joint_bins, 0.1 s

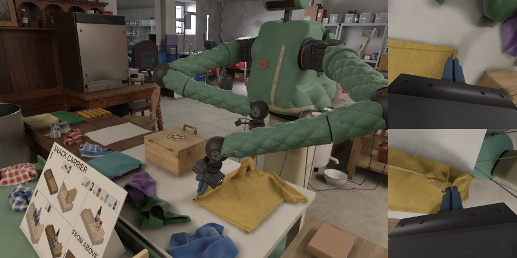R joints 79 10 -106 120 -108 81 -8, 441 159 112, -2 -2 -100, -85 -52 3, 3. L joints 77 46 -103 100 86 -53 61, 761 174 56, 5 -32 -95, 14 -94 32, 3. Torso joints 787. Camera 1325 798 616, -60 -72 -35, -77 63 2

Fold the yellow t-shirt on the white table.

124 124 128 124 125 129 141 4 126 130 129 128 131 132 123 7 128
